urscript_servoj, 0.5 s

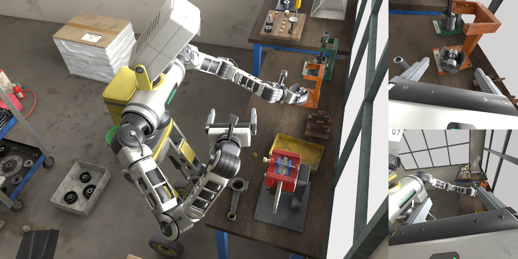R joints 56 35 -13 108 -54 83 -33, 363 -96 1250, -18 97 -18, 98 19 9, 110. L joints 28 40 -35 101 -9 -101 -95, 498 411 892, 38 74 -56, 89 -46 0, 110. Torso joints 418. Base. Camera 550 -742 1989, -29 58 -76, 94 34 -10
servoj([0.9738, 0.6099, -0.2234, 1.8910, -0.9418, 1.4489, -0.5768]) # right
rq_move(0) # right
servoj([0.4863, 0.7016, -0.6165, 1.7565, -0.1526, -1.7694, -1.6558]) # left
rq_move(0) # left
set_torso([0.418])
set_base([0.000, 0.000, 0.0000])

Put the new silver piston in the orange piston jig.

servoj([0.4966, 0.6900, -0.6059, 1.7371, -0.1381, -1.7795, -1.6554]) # left
